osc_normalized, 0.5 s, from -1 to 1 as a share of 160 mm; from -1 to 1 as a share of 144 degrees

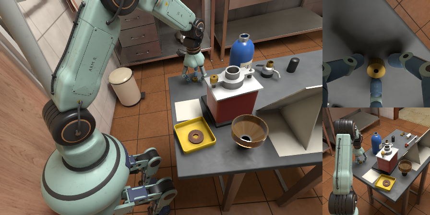R 485 147 18, -1 -1 -100, 99 -16 -1, 38, tips 0 -27 147, 24 13 146, -24 13 147. Base. Camera 150 -438 583, 15 66 -73, 89 -41 -20

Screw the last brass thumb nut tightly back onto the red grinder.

[0.000, 0.000, -0.003, 0.000, 0.000, 0.000, 0.60, 0.000, 0.027, 0.000, -0.026, -0.012, 0.000, 0.027, -0.010, 0.002, 0.000, 0.000, 0.000]
